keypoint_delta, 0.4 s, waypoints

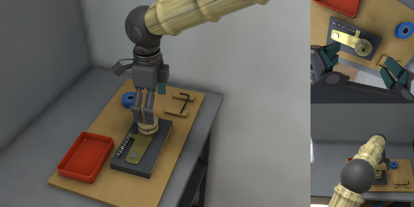R -37 531 627, 0 100 0, 26 0 97, 112. Camera 660, -3 64 77, 100 5 0

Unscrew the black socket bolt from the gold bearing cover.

R501508500511499539490500460
